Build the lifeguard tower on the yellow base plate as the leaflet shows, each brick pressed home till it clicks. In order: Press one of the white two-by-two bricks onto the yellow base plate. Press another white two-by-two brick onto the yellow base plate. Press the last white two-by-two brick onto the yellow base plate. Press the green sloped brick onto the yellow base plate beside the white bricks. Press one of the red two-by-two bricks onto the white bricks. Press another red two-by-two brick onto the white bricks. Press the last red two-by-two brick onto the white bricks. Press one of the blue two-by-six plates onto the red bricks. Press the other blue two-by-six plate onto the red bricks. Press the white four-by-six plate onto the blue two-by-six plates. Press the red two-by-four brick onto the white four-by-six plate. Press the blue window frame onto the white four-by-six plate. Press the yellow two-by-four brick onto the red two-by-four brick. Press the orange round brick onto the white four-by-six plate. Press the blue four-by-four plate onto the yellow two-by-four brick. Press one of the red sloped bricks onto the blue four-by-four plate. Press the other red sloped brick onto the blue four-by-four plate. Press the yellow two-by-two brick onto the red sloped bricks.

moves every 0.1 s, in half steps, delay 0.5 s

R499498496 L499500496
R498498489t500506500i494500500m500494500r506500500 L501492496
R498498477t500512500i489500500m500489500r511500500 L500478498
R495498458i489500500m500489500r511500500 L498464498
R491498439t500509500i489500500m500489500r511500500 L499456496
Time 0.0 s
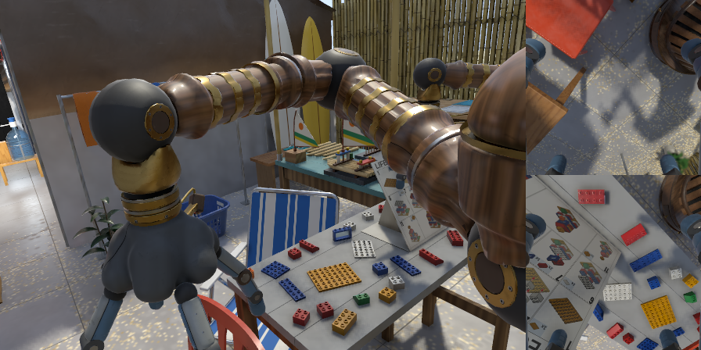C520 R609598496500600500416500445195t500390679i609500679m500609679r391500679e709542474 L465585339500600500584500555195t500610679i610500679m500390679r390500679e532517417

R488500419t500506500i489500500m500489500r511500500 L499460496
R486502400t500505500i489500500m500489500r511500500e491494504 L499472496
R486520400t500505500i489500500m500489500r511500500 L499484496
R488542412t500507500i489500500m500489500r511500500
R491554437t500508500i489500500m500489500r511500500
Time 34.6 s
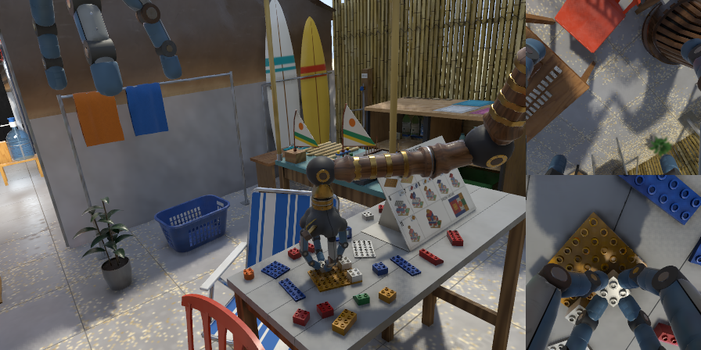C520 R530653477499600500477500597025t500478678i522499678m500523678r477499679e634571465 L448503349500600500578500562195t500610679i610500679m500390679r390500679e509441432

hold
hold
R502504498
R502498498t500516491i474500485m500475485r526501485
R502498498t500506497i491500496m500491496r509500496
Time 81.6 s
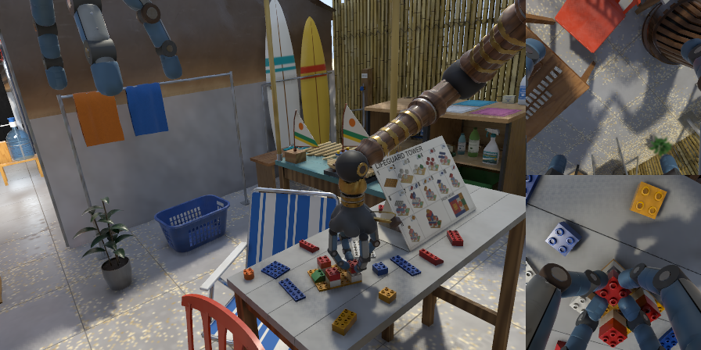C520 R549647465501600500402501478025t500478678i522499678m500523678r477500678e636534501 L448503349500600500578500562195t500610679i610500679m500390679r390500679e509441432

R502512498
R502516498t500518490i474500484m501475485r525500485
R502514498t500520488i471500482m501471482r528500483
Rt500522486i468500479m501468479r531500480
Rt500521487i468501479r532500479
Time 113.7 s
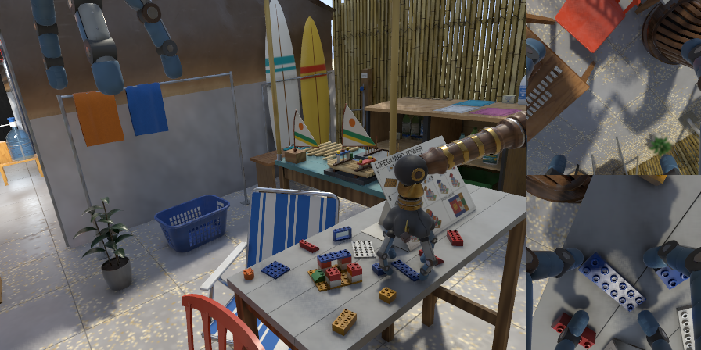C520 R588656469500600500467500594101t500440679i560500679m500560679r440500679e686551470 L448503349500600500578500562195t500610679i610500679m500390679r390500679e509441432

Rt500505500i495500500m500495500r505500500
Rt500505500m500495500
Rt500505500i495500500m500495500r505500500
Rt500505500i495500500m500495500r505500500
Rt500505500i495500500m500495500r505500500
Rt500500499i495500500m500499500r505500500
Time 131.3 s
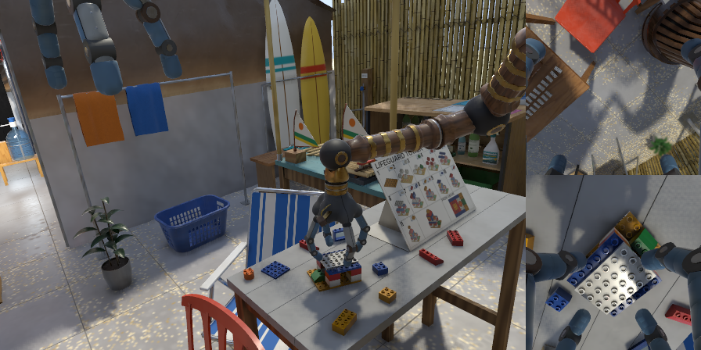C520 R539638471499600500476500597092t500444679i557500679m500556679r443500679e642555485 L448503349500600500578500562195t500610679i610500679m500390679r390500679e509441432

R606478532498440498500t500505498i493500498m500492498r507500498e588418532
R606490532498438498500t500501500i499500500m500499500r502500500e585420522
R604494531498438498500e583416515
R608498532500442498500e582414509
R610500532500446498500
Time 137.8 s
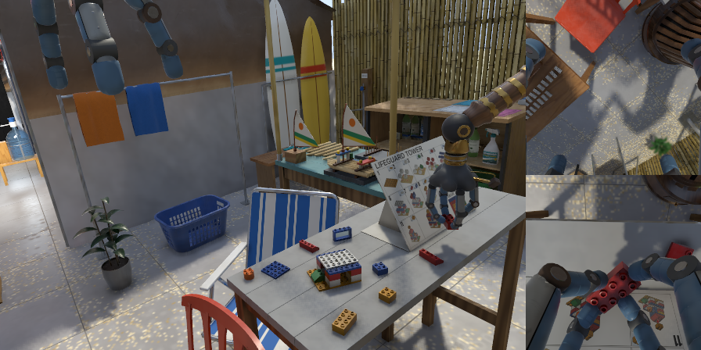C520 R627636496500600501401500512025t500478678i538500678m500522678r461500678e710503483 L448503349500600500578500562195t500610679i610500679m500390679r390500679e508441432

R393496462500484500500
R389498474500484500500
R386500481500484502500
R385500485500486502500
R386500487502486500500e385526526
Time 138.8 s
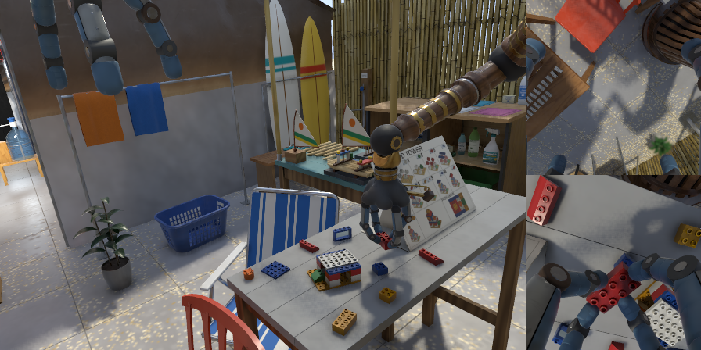C520 R568635475501600500401501483025t500478678i538500678m500522678r461500678e660526502 L448503350500600500578500562195t500610679i610500679m500390679r390500679e509441432

R482508497
R494510499
R498510498
R500506498
hold
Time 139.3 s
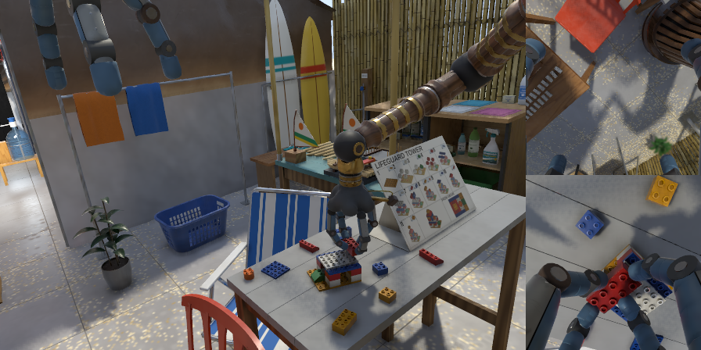C520 R548636473501600500403500477025t500478678i538500678m500522678r461500678e641530503 L448503349500600500578500562195t500610679i610500679m500390679r390500679e509441432

R500500498
hold
Ri467499483m501468478
hold
hold
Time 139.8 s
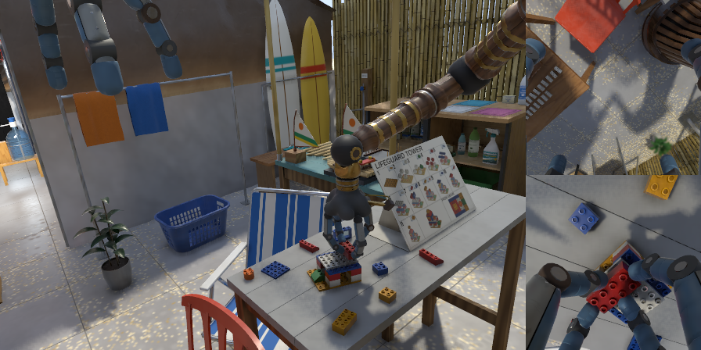C520 R547638473500600500403500477025t500478678i538500678m500522678r461500678e640531503 L448503349500600500578500562195t500610679i610500679m500390679r390500679e509441432

R502498498
hold
hold
hold
R500502500
R498504500
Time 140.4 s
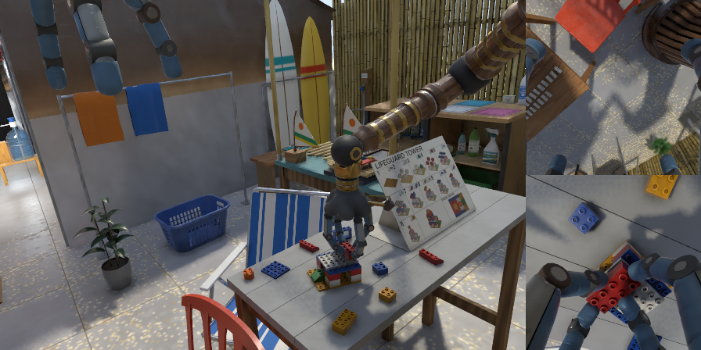C520 R547638473500600500403500477025t500478678i538500678m500522678r461500678e640531503 L448503349500600500578500562195t500610679i610500679m500390679r390500679e509441432

R496506497
R498506498
R500510498
R501514496
R501520496
R500524498
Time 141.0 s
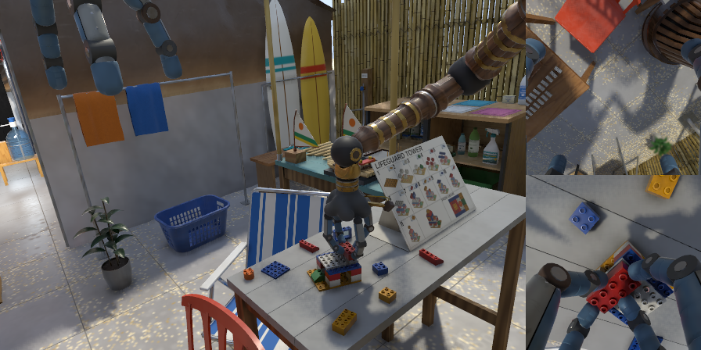C520 R547640473500600500403500477025t500478678i538500678m500522678r461500678e640532502 L448503349500600500578500562195t500610679i610500679m500390679r390500679e509441432

R500522498
hold
hold
R502508498
R502500498t500517491i475501489m500475486r525500489
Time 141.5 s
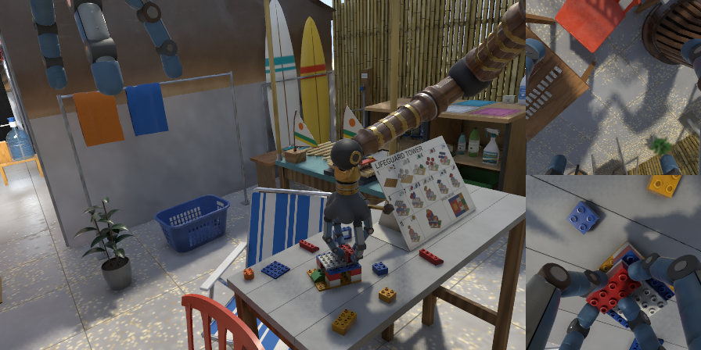C520 R547641473500600500403500477024t500478678i538499677m500522678r461500678e639533502 L448503349500600500578500562195t500610679i610500679m500390679r390500679e509441432

R500498498t500506497i491500497m500491496r509500497
R500496498t500499500i500499500m500500499r500499500
R500496498500500500500t500499500i501500500m500501500r499500500
R502496498t500498500i501500500m500501500r499500500
R501490496t500498499i501500499m500501499r499500499
R500484498t500493499i505500499m500507499r495500499
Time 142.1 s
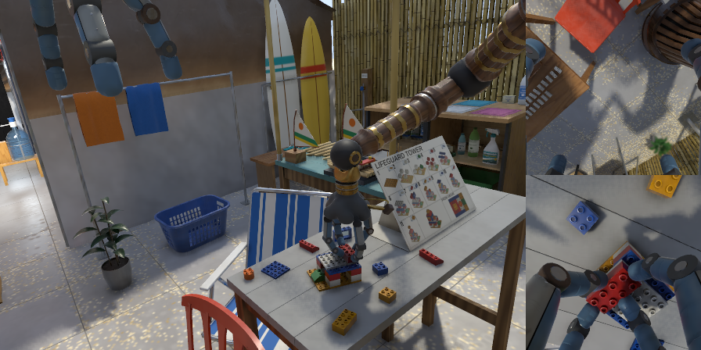C520 R547641473500600500403500477025t500477678i538500678m500522678r461500678e639533502 L448503350500600500578500562195t500610679i610500679m500390679r390500679e509441432

R500476500t500483500i512500500m500518500r488500500
R503470507t500491501i504500501m500510501r495500501e498478512
R506472536t500491501i507500501m500511501r493500501
R510476569t500491501i509501501m500511501r491500501
R515486596i508501500r492500500
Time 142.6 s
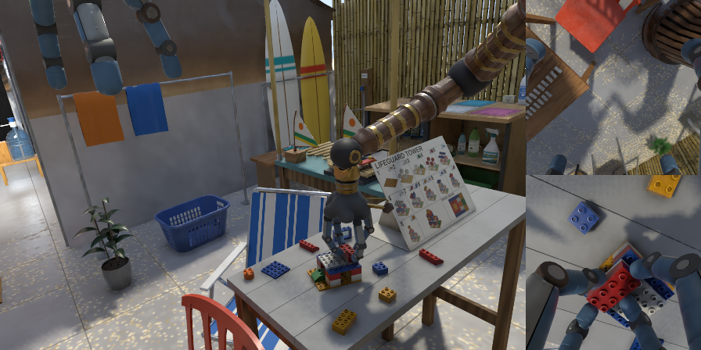C520 R547640473500600500403500477031t500474678i540499678m500524678r459500678e640532502 L448503349500600500578500562195t500610679i610500679m500390679r390500679e509441432

R518492615i504500500r496500500
R519500621500498500500i499500500m500503500r501500500
R517504619i497500500r503500500e504478509
R515516604i496500500r504500500e495490505
R512526588i495500500r505500500e490502500
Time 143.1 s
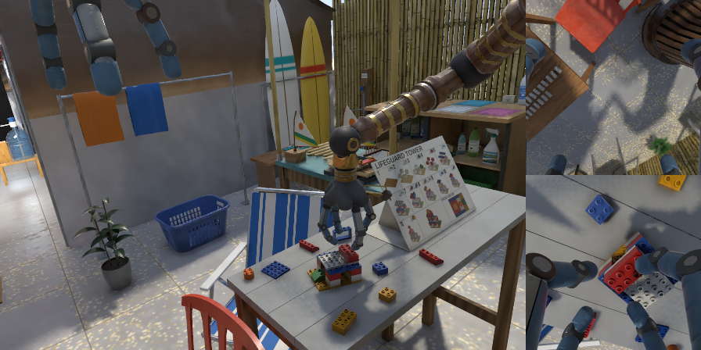C520 R548633484500600500403500477066t500457679i552500679m500542679r447500679e644524506 L448503349500600500578500562195t500610679i610500679m500390679r390500679e509440432

R508532556i495500500r505500500
R503532527r505500500
R501528506
R500520498
R500510498
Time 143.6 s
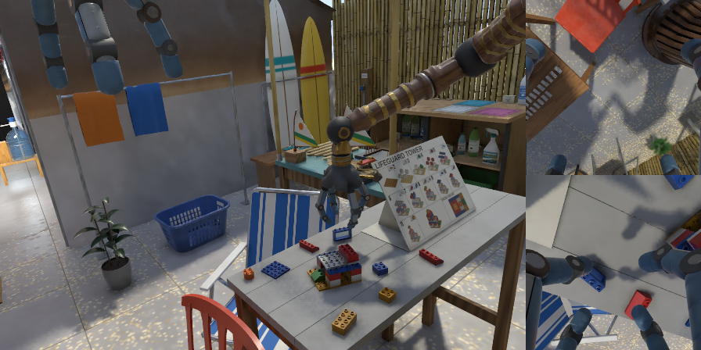C520 R552636516500600499403500476075t500453679i552500679m500547679r447500678e646520508 L448503350500600500578500562195t500610679i610500679m500390679r390500679e509440432

R500506498
hold
hold
hold
R501512496
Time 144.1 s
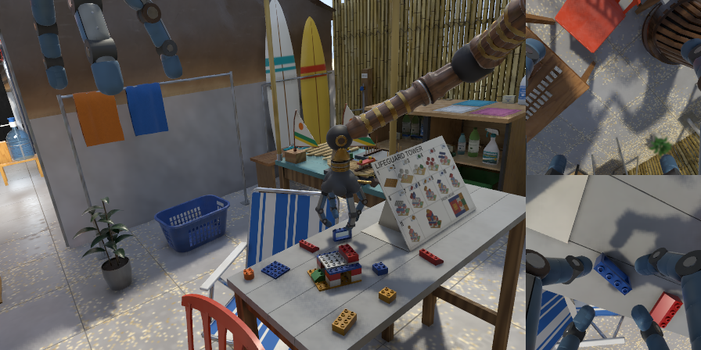C520 R553643522500600499403500476075t500453679i548500679m500547679r453500678e644524506 L448503349500600500578500562195t500610679i610500679m500390679r390500679e509440432

R501524496
R498524498
R498516498t500504500i498500501m500496500r502500501
R500510498t500509500i492500501m500491500r507500501
R501506496t500513500i488500500m500487500r511500500
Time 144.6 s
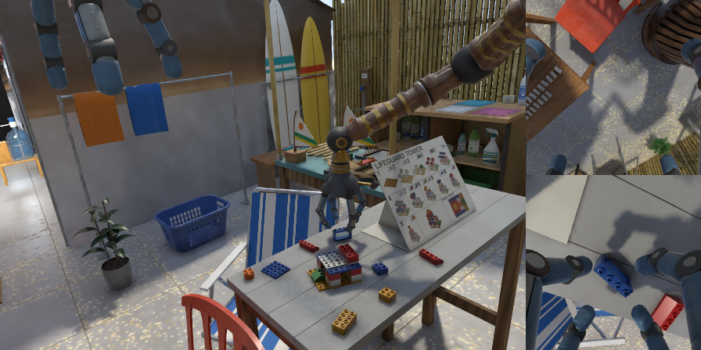C520 R553644522500600500403500476075t500453679i548500679m500547679r453500678e644525506 L448503350500600500578500562195t500610679i610500679m500390679r390500679e509440432

R499502496t500513500i487500500m500487500r513500500
Rt500500499i486500499m500498499r513500499
Ri494500500m500500499r506500500
Ri494500500r506500500
Ri494500500m500499499r505500500
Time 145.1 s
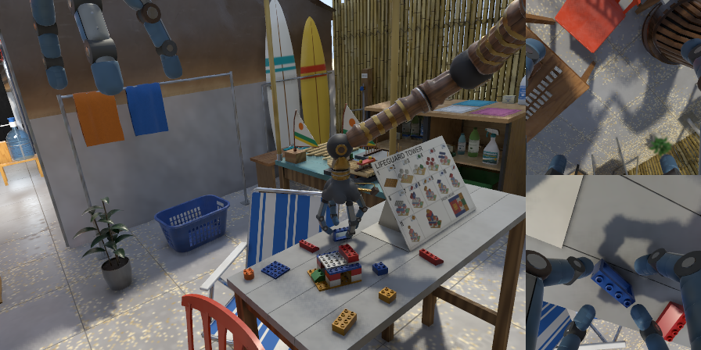C520 R553650522500600500403500476064t500459679i544500680m500542679r456500679e642528504 L448503350500600500578500562195t500610679i610500679m500390679r390500679e509440432

Rr505500500
Ri494500499r506500499
Ri494500500r506500500
Ri494500500r505500500
Ri495500500r505500500
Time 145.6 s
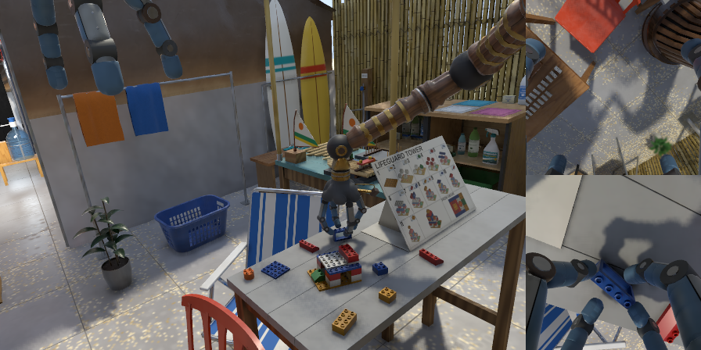C520 R553650522500600500403500476061t500459679i530500679m500541680r469500679e642528504 L448503350500600500578500562195t500610679i610500679m500390679r390500679e509440432

R500498498i494500500r506500500
Ri494500500
Ri494500500r505500500
Ri493500499r506500499
Ri499500499r506500500
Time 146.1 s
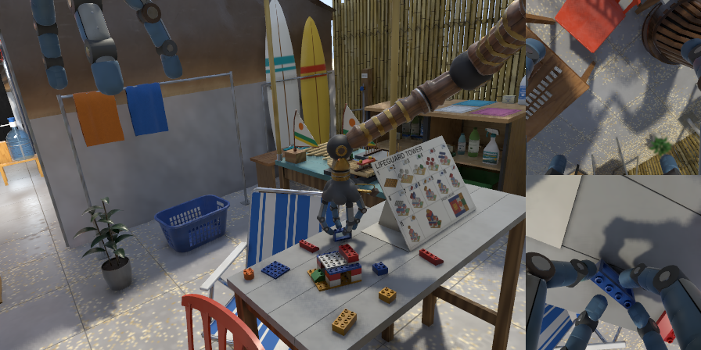C520 R553650522500600500403500476061t500459679i521500679m500541679r477500679e642528504 L448503349500600500578500562195t500610679i610500679m500390679r390500679e509440432

Ri496500498m500497499r502500499
Rt500510496i484500490m500484494r514500491
Rt500519492i471500481m500472487r525500482
Rt500524489i464500474m501465482r533500476
hold
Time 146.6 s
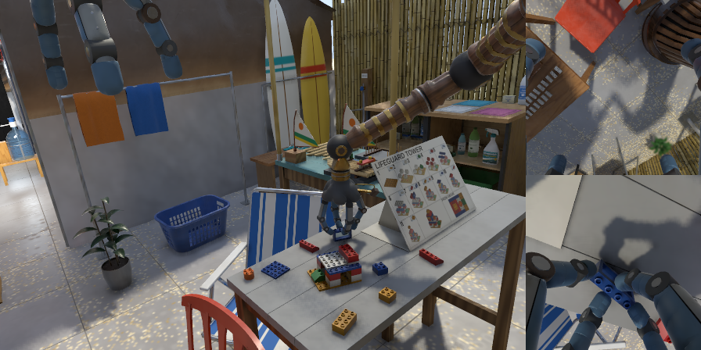C520 R553650522500600500403500476061t500460679i516500680m500541679r484500680e642528504 L448503349500600500578500562195t500610679i610500679m500390679r390500679e509440432

hold
R501484496e495488507
R499468496502498500500
R493446495502488500500
R482432489500478500500
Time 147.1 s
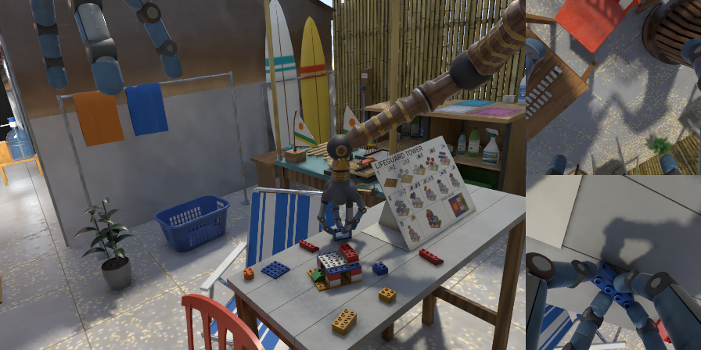C520 R553650522500600500403500476057t500461678i514500679m499538678r486500678e642528504 L448503350500600500578500562195t500610679i610500679m500390679r390500679e509440432

R454430475498466500500
R426436462498454498500e431462520
R405458452500446498500e406470515
R396478446500444500500e396486503
R397490442500442500500e393494495
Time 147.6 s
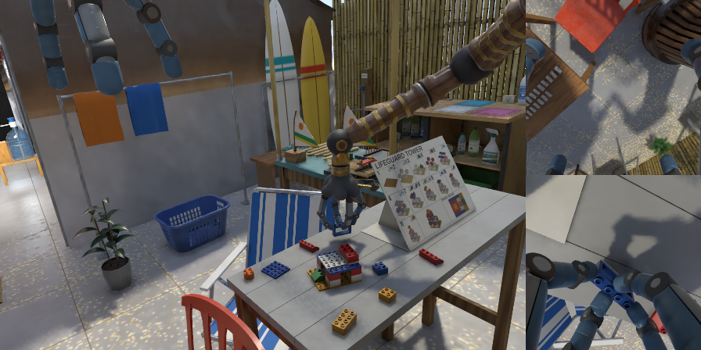C520 R552642521500600501405500470057t500461678i514500679m499538678r486500678e644521507 L448503350500600500578500562195t500610679i610500679m500390679r390500679e509440432

R403492440500440500500e396494489
R416488428500440500500e409496485
R434482419500440502500e427492487
R478480409500440502500e462488495
R524482405500442502500e497482506
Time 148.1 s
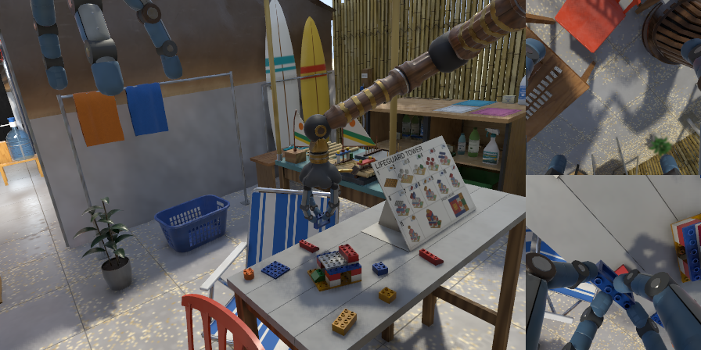C520 R529630510500600500429500430057t500462678i514500679m499538678r486499678e620514510 L448503350500600500578500562195t500610679i610500679m500390679r390500679e509440432

R563494414500446502500e526488511
R586510428500450500500e541494511
R585516446498460500500e541496510
R571518458498468500500e533500506
R552516471498478498500e522500504
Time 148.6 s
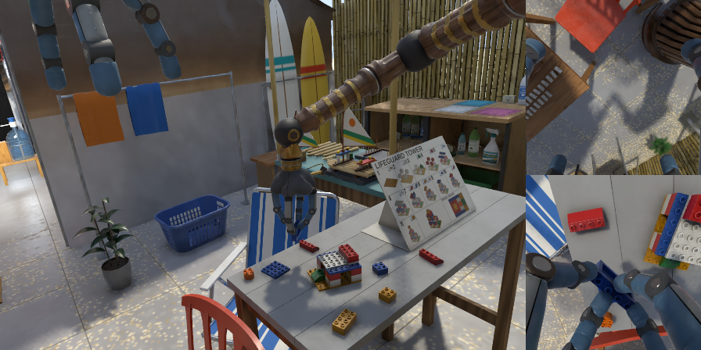C520 R514627488500600500479500402057t500462678i514500679m499538678r486499678e607510508 L448503349500600500578500562195t500610679i610500679m500390679r390500679e509440432

R534514480498488498500
R518514489500494500500
R507514493
R503510496
R500506498
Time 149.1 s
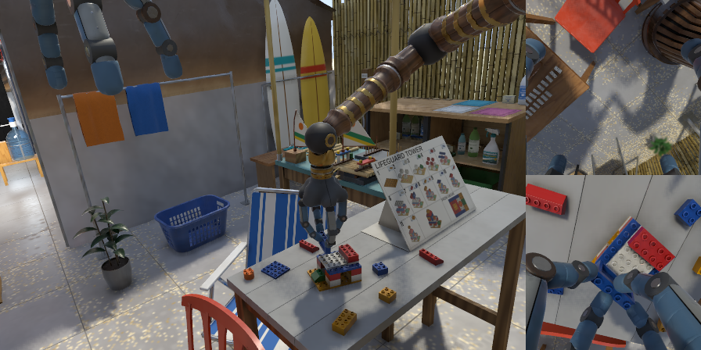C520 R534630472500600500519500402057t500462678i514500679m499538678r486500678e617509511 L448503349500600500578500562195t500610679i610500679m500390679r390500679e509441432

hold
hold
hold
R502500500500500498500t500524489i466500476m502467484r531500478
R502502500503500496500
